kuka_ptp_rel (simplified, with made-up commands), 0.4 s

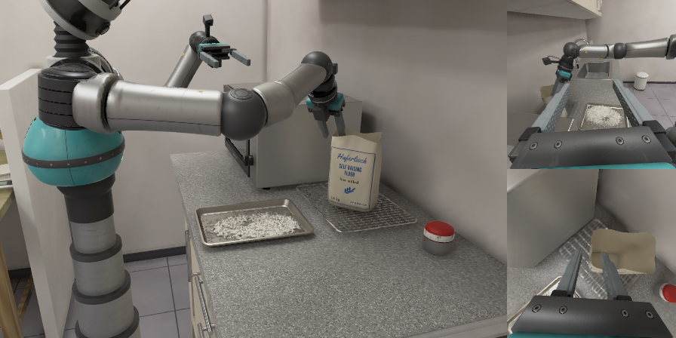R joints 82 22 -70 68 -104 66 1, 609 -9 207, 44 41 -80, 67 -74 -1, 35. L joints 36 40 11 111 -64 87 -30, 376 144 379, 20 -97 -17, -98 -20 -1, 80. Torso joints 330. Camera 131 -953 496, 25 90 -35, 96 -27 0

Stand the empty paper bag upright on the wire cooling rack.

R: PTP_REL {A1 4.55, A2 7.80, A3 3.01, A4 11.02, A5 3.79, A6 7.57, A7 4.12}
L: PTP_REL {A1 0.02, A2 -0.01, A3 -0.03, A4 -0.08, A5 -0.01, A6 0.02, A7 -0.05}
